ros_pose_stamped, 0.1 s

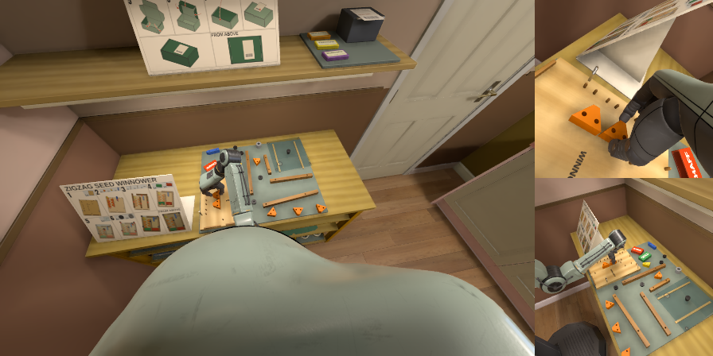R 588 77 62, -1 -1 -100, 20 98 -1, 19, tips 20 28 149, 21 79 150, 9 54 76, -13 52 67. Base. Head -20 57. Camera 97 -24 854, 52 -19 -84, -34 -94 0
pose: {position: {x: 0.5883, y: 0.0773, z: 0.0617}, orientation: {x: -0.101, y: -0.995, z: 0.007, w: 0.002}}
gripper: {position: 0.0192}
thumb: {thumb_x: 0.0196, thumb_y: 0.0279, thumb_z: 0.1485}
index: {index_x: 0.0206, index_y: 0.0788, index_z: 0.1502}
middle: {middle_x: 0.0085, middle_y: 0.0537, middle_z: 0.0761}
ring: {ring_x: -0.0134, ring_y: 0.0521, ring_z: 0.0670}
base: {forward: 0.0000, left: 0.0000, turn_left: 0.000}
head: {pan: -0.350, tilt: 0.990}

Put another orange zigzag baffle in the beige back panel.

pose: {position: {x: 0.5860, y: 0.0662, z: 0.0845}, orientation: {x: -0.101, y: -0.995, z: 0.023, w: 0.002}}
gripper: {position: 0.0197}
thumb: {thumb_x: 0.0196, thumb_y: 0.0271, thumb_z: 0.1485}
index: {index_x: 0.0207, index_y: 0.0792, index_z: 0.1501}
middle: {middle_x: 0.0085, middle_y: 0.0529, middle_z: 0.0766}
ring: {ring_x: -0.0134, ring_y: 0.0522, ring_z: 0.0671}
